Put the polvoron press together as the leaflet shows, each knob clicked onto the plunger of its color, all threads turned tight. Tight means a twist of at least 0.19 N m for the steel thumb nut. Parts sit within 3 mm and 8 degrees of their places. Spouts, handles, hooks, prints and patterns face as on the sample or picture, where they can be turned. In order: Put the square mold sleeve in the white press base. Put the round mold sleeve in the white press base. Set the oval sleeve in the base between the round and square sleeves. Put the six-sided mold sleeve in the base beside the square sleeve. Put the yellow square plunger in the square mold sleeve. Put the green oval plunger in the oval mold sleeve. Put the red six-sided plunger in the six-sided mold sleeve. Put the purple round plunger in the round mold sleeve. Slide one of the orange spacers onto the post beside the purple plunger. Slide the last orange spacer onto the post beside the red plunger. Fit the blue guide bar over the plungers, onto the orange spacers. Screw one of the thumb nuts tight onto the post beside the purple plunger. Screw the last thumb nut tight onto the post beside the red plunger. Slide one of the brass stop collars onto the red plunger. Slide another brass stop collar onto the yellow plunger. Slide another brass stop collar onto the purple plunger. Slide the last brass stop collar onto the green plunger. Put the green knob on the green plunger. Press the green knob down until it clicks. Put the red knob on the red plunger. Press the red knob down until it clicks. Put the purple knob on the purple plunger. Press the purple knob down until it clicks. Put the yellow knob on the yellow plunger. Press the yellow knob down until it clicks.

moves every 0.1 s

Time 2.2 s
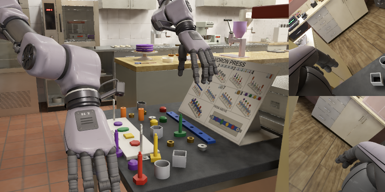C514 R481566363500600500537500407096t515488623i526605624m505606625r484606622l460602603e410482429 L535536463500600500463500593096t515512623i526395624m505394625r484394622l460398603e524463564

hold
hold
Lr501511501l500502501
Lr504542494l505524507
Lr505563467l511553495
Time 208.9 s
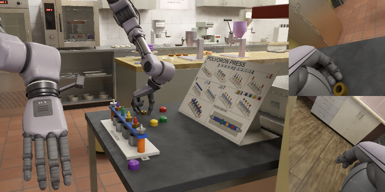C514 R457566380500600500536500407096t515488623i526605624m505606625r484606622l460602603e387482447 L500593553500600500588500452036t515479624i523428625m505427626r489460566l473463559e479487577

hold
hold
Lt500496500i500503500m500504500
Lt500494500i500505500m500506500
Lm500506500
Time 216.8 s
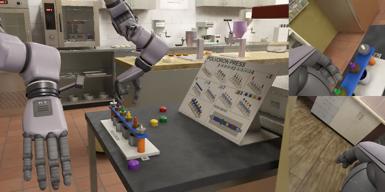C514 R457566380500600500536500407096t515488623i526605624m505606625r484606622l460602603e387482447 L486565501500600500599500484032t515477624i523430625m505430626r489460564l473462558e479496563

L535496529
L540500533
L541501534
L539504532
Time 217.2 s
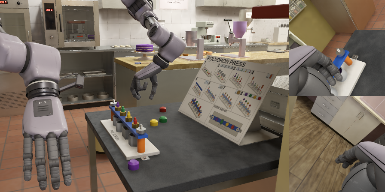C514 R457566380500600500536500407096t515488623i526605624m505606625r484606622l460602603e387482447 L501565513500600500599500485032t515477624i523430625m505429626r489460566l473462559e495480571

L537508530
L534515528
L530522525
L523531519500500499500
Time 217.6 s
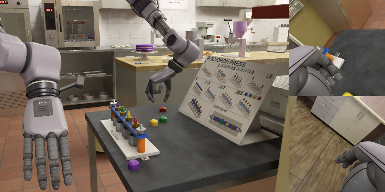C514 R457566380500600500536500407096t515488623i526605624m505606625r484606622l460602603e387482447 L515570525499600500599501485032t515477624i523430625m505430626r489460566l473462559e499477570

L516535513
L508534507
L503529503
L501518501
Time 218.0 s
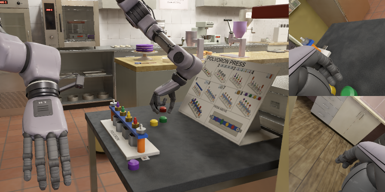C514 R457566380500600500536500407096t515488623i526605624m505606625r484606622l460602603e387482447 L520585529500600500599500485032t515477624i523430625m505429626r489460566l473462559e494488560

hold
L500500500
hold
L499501499t500502500i500498500m500498500
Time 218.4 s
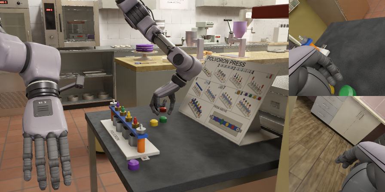C514 R457566380500600500536500407096t515488623i526605624m505606625r484606622l460602603e387482447 L520586529500600500599500485032t515477624i523430625m505429626r489460566l473462559e493489559

L500506500t500505500i501495500m500495500
L500512500t500506500i501494500m500495499
L500514499
L500512499m500498500
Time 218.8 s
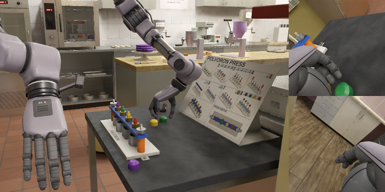C514 R457566380500600500536500407096t515488623i526605624m505606625r484606622l460602603e387482447 L520590529500600500599500485043t515482624i523424625m505424625r489460566l473462559e491491555

L500509500
L500507500
hold
L500501500
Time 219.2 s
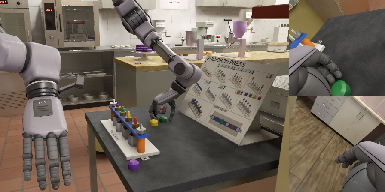C514 R457566380500600500536500407096t515488623i526605624m505606625r484606622l460602603e387482447 L520593529500600500599500485044t515483624i523423625m505423625r489460566l473462559e490493552

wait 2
Lt500498500i500502500m500502500
Lt500495500i500505500m500505500
Lm500505500
Lt500496500i500505500m500505500
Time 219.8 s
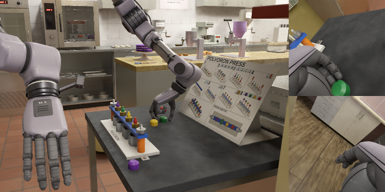C514 R457566380500600500536500407096t515488623i526605624m505606625r484606622l460602603e387482447 L520593529500600500599500485038t515480624i523427625m505427625r489460566l473462559e490493552

Lt500496500i500505500m500505500
Li500505500m500505500
Lt500497500i500505500m500505500
Lt500496500i500505500m500505500
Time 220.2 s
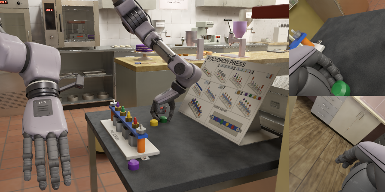C514 R457566380500600500536500407096t515488623i526605624m505606625r484606622l460602603e387482447 L520593529500600500599500485028t515476624i522433626m505433626r489460566l473462559e490493552

Lt501500500i500501500m500501500
Lt501491498i500504499m500503498r500500499l500500499
Lt502482495i499508497m500507496r500500497l500500497
Lt502476493i499511497m500510496
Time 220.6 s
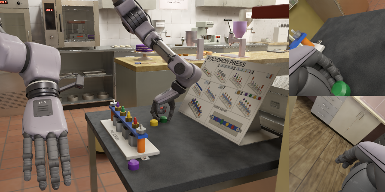C514 R457566380500600500536500407096t515488623i526605624m505606625r484606622l460602603e387482447 L520593529500600500599500485025t515475624i522434625m505435625r489460565l473462558e490493552

Li499511497r500500497l500500498
Li499512497m500510497r500500497l500500498
Ll500500498
Lr500500497l500500498
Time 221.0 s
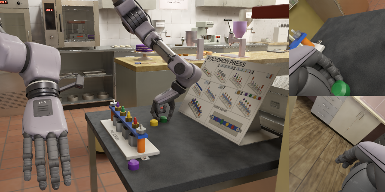C514 R457566380500600500536500407096t515488623i526605624m505606625r484606622l460602603e387482447 L520593529500600500599500485024t515474624i522434625m505435625r489460561l473462555e490493552

hold
L500498500r500499497l500499498
L498489498
L494477495
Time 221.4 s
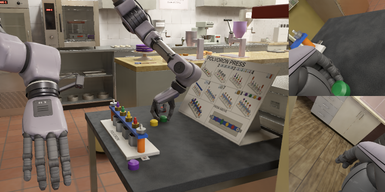C514 R457566380500600500536500407096t515488623i526605624m505606625r484606622l460602603e387482447 L520592529500600500599500485024t515474624i522435625m505436625r488459558l473462553e491492554

L486468489r500499499l500499498
L478464482
L471466477
L468469474r500499499l500499500
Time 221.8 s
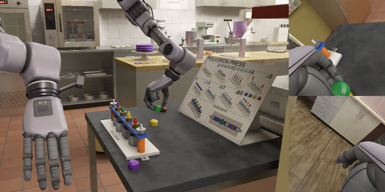C514 R457566380500600500536500407096t515488623i526605624m505606625r484606622l460602603e387482447 L511577522501600500599499484024t515474624i522435625m505436625r488458557l472461551e493485567

L467473473
L466475472
L464479471
L464482471500500501500
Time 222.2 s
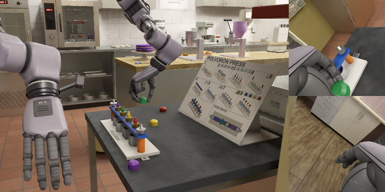C514 R457566380500600500536500407096t515488623i526605624m505606625r484606622l460602603e387482447 L497566510501600500599499484024t515474624i522435625m505436625r488457556l472460551e491485569

L463485469
L464490470
L472500477
L482507485
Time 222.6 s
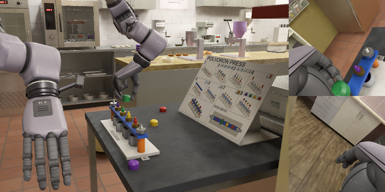C514 R457566380500600500536500407096t515488623i526605624m505606625r484606622l460602603e387482447 L482562498500600500599500485024t515474624i522435625m505436625r488457556l472460551e479496564

L491507492
hold
hold
hold
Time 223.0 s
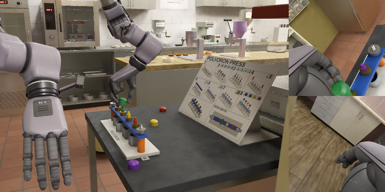C514 R457566380500600500536500407096t515488623i526605624m505606625r484606622l460602603e387482447 L480564496500600500599500484024t515474624i522435625m505436625r488457556l472460551e474499561

hold
hold
L500501501500500499500
L499503501500500496500
L498504501500500496500
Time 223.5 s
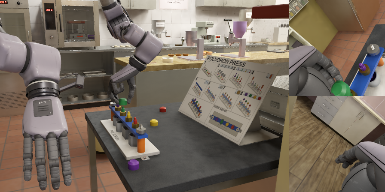C514 R457566380500600500536500407096t515488623i526605624m505606625r484606622l460602603e387482447 L480564497501600500599499485024t515474624i522435625m505436625r488457556l472460551e473499561

L498505501
L500505500
L501505500
L500504500
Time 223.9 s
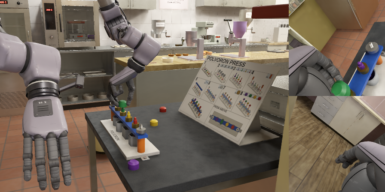C514 R457566380500600500536500407096t515488623i526605624m505606625r484606622l460602603e387482447 L480566497504600500599496485024t515474624i522435625m505436625r488457556l472460551e471500561

L500504500
L500504500
L500505500
L500504500
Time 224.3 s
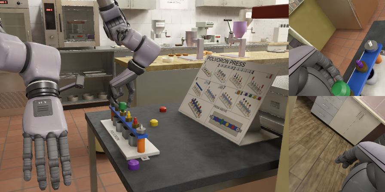C514 R457566380500600500536500407096t515488623i526605624m505606625r484606622l460602603e387482447 L480568497504600500599496485024t515474624i522435625m505436625r488457556l472460551e470501560

L500500500
hold
hold
hold
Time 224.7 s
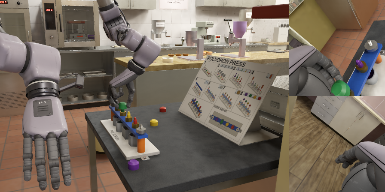C514 R457566380500600500536500407096t515488623i526605624m505606625r484606622l460602603e387482447 L480568497504600500599496485024t515474624i522435625m505436625r488457556l472460551e470501560

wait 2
Lt502479494m500509497
L500500500t501490498i500505499m500504499
L500499500t500501500i500499500m500501500
Lm500499500
hold
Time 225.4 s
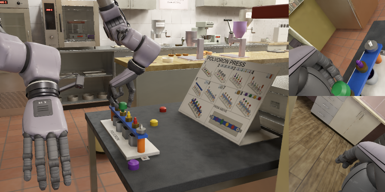C514 R457566380500600500536500407096t515488623i526605624m505606625r484606622l460602603e387482447 L480568497504600500599496484027t514476624i522433626m505435626r488457556l472460551e470501560

Lt500500499i500499500m500499500
Lt500501500i500498500m500499500
Lt500505500i501494500m500494500r500500501l500500501
L500499500t500508500i501492499m500490499r500501505l500501504
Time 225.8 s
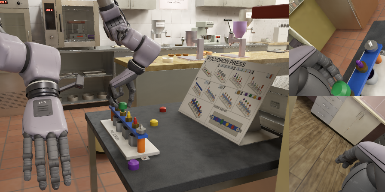C514 R457566380500600500536500407096t515488623i526605624m505606625r484606622l460602603e387482447 L480568497504600500599496485032t514478624i522430626m505432626r488457556l472460551e470501560

L500495500t501505500i501494500m500492500r500503506l501502505
L500490500t501502500r500502507l501502506
L498487500t500499500r500501505
L496487500500500502500
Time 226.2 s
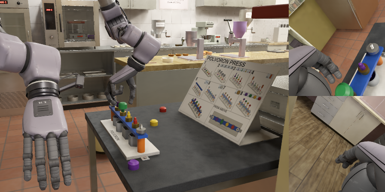C514 R457566380500600500536500407096t515488623i526605624m505606625r484606622l460602603e387482447 L480564497504600500599496484043t515483624i523424626m505424625r489460564l473462558e472500562

L491490501500500504500r500500502l500500501
L487494501501500506500l500500501
L484499501501500507500
L486502500500500507500
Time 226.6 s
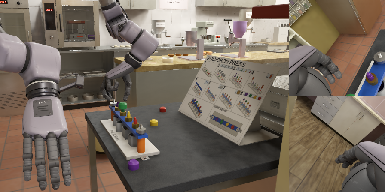C514 R457566380500600500536500407096t515488623i526605624m505606625r484606622l460602603e387482447 L474561497497600501599503484043t515482624i523424626m505424625r489460566l473462559e472499562

L492502500500500504500
hold
hold
hold
L500501501
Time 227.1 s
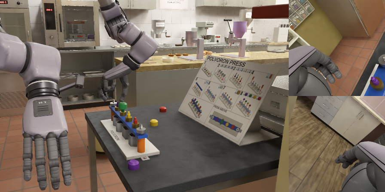C514 R457566380500600500536500407096t515488623i526605624m505606625r484606622l460602603e387482447 L472562497493600501599507484043t515482624i523424626m505424625r489460566l473462559e471500562

L500503501
L500506501
L499507501
L498510502
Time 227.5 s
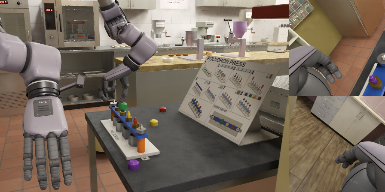C514 R457566380500600500536500407096t515488623i526605624m505606625r484606622l460602603e387482447 L472563497494600501599506484041t515481624i523424626m505424625r489460566l473462559e470500562

L497512503t500502501
L496514503
L495516504t501503502
L495516504t501504502
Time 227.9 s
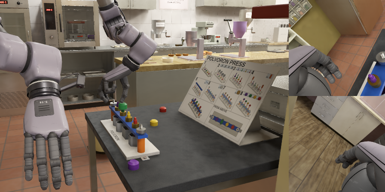C514 R457565380500600500536500407096t515488623i526605624m505606625r484606622l460602603e387482447 L473563497497600500599503484040t515480623i523424626m505424625r489460566l473462559e469500562

hold
L496511503t501506503
L497506502
L498500501t501506502
